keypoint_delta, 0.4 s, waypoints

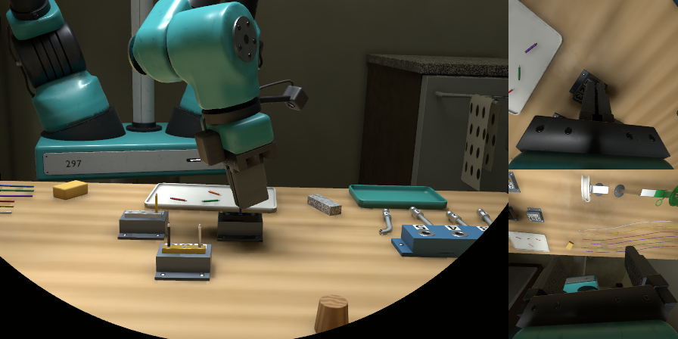R -384 -78 622, 0 100 0, -96 0 -27, 94. L 2 194 653, 23 97 11, 45 -1 -89, 2. Camera 1067, 1 24 97, 100 -3 0

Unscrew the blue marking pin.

R500500500 L503500496492500520489500507
